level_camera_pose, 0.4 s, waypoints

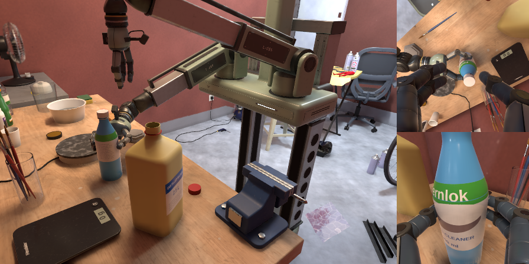R -288 409 751, -7 11 -99, -100 0 7, 61, tips 0 -41 145, 12 37 146, -12 37 146. L -219 201 772, 0 100 0, 0 0 -100, 50, tips 0 34 145, 12 -33 146, -12 -33 146. Camera 529, 1 43 90, 100 -1 0
R428602438493511401400500507061t500500500i500500500m500500500 L445550443500600500500500400050t500500500i500500500m500500500

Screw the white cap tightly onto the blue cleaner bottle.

R428602438493511401400500507079t500489500i500513500m500513500 Li500499500
